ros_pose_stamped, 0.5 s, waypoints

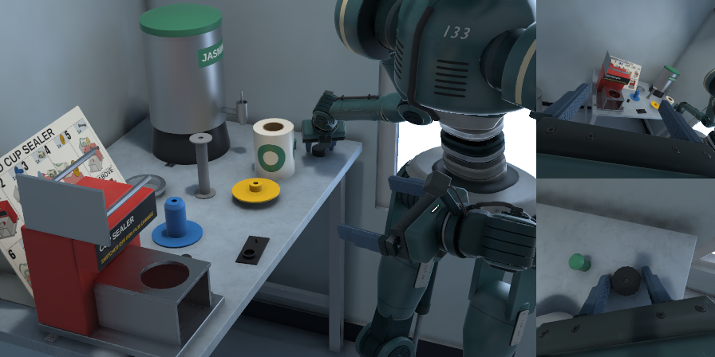R -150 -640 23, -30 -53 -79, -86 51 -1, 52. L 498 270 488, 18 -97 -14, -96 -21 19, 110. Base. Camera 1223 1045 1114, -51 -72 -48, -80 59 -3
right_pose: {position: {x: -0.1502, y: -0.6404, z: 0.0229}, orientation: {x: 0.469, y: -0.823, z: 0.163, w: 0.277}}
right_gripper: {position: 0.0515}
left_pose: {position: {x: 0.4981, y: 0.2697, z: 0.4881}, orientation: {x: 0.625, y: -0.426, z: 0.462, w: 0.464}}
left_gripper: {position: 0.1100}
base: {forward: 0.0000, left: 0.0000, turn_left: 0.000}

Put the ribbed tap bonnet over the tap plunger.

right_pose: {position: {x: -0.1496, y: -0.6398, z: 0.0260}, orientation: {x: 0.469, y: -0.823, z: 0.163, w: 0.277}}
right_gripper: {position: 0.0325}
base: {forward: -0.0002, left: -0.0001, turn_left: 0.000}
